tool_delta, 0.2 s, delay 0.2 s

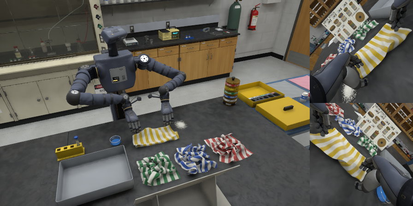R -169 850 1055, 6 99 -12, 47 -13 -87, 45, tips 15 17 124, 21 77 125, 4 77 125, -13 77 122, -28 79 110. L 26 851 1123, 1 100 -10, -12 10 99, 45, tips 15 -17 124, 21 -76 125, 4 -77 125, -13 -77 122, -27 -79 109. Base. Camera 899, -3 52 85, 100 5 0

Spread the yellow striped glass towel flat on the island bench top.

R502495527496500501501t500500500i500500500m500500500l500500500 L498503528500500498501t500500500i500500500m500500500r500500500l500500500 B500500500
